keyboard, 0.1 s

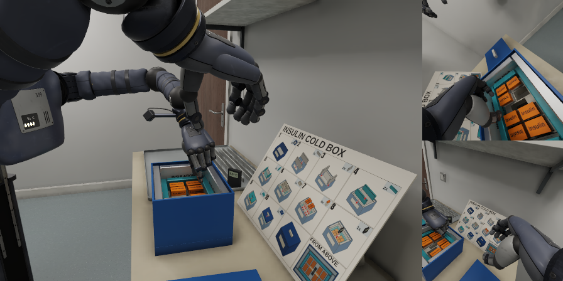R 10 66 362, 1 88 47, 85 -26 46, 44, tips 15 17 124, 21 76 125, 4 76 125, -13 76 121, -27 79 109. L -33 283 654, 16 99 4, -32 1 95, 22, tips 15 -21 124, 15 -73 125, 6 -44 73, -10 -40 65, -21 -39 59. Base. Camera 435, 0 27 96, 100 -2 0

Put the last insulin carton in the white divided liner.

R> x1 L> a1 r7 w15 q4 x1 little 0 0 1
